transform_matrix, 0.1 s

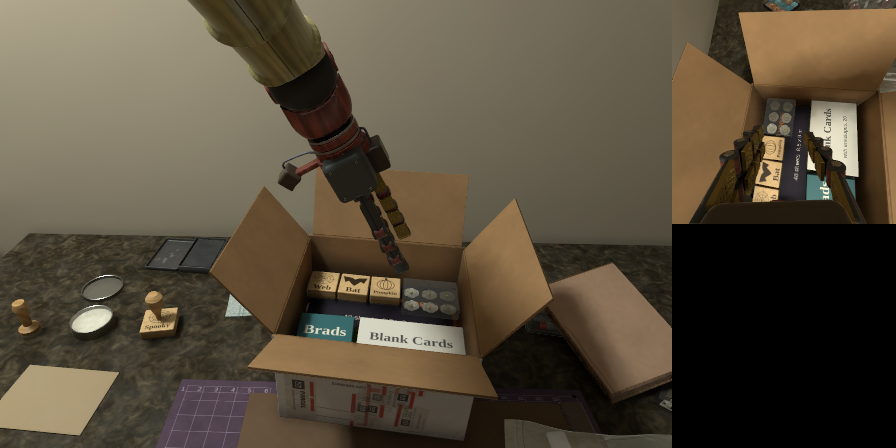R 335 -748 210, -25 -39 -89, -74 67 -9, 58. Camera -14 -305 587, 62 -58 -52, -68 -73 0
matrix: -0.629 -0.737 -0.248 0.335 -0.633 0.671 -0.386 -0.748 0.451 -0.085 -0.888 0.210; gripper: 0.058

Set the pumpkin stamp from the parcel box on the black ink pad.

matrix: -0.702 -0.638 -0.317 0.349 -0.525 0.764 -0.375 -0.754 0.481 -0.096 -0.871 0.190
